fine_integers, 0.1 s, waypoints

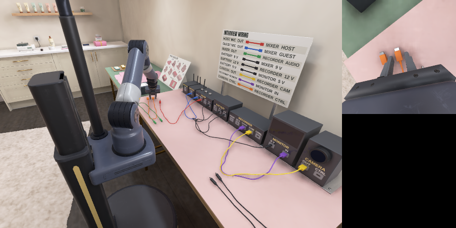R 394 542 837, 13 41 -91, 95 -30 0, 32. Base. Camera -42 -670 1429, 38 77 -51, 89 -45 -1
39445,54235,83662,-22898,-16719,-5072,3177,0,0,0

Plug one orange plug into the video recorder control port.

39504,54232,83485,-22900,-16714,-5082,3177,2,2,0
